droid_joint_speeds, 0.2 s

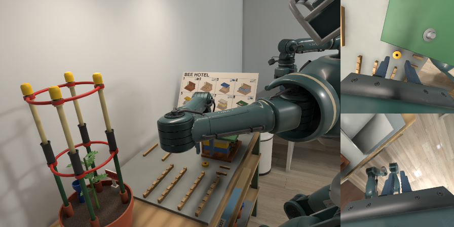R joints 118 63 -102 130 -72 91 65, 328 -228 194, 0 1 -100, 3 -100 -1, 18. L joints 92 70 -98 128 -94 84 -1, 350 270 81, 1 0 -100, -86 -51 -1, 42. Torso joints 302. Base. Camera -236 798 566, 77 -51 -37, -58 -80 -11

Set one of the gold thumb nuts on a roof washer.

[0.00, 0.00, 0.00, 0.00, 0.00, 0.00, 0.00, 0.84, -0.24, -0.04, -0.11, -0.07, -0.27, -0.22, 0.00, 0.62, 0.000, 0.000, 0.000, 0.00]
